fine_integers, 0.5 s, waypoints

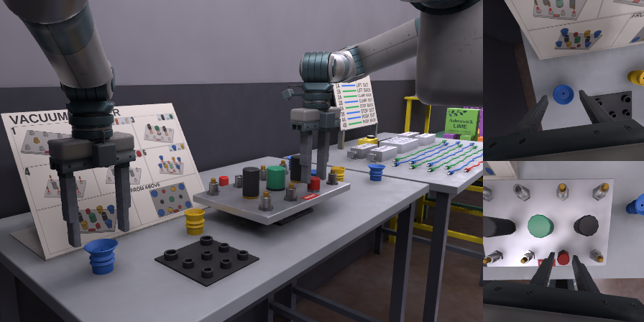R 389 -18 99, 0 -1 -100, -15 -99 1, 45. L 504 483 74, 0 0 -100, 0 -100 0, 80. Base. Camera -118 797 340, 66 -72 -21, -74 -68 0
38934,-1755,9885,31264,-2417,22,4483,50365,48300,7417,31414,16,24,7965,0,0,0

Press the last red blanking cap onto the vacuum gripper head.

43499,-1929,15217,31252,-2415,10,5183,50352,48308,7422,31415,17,29,7965,-4,4,-1
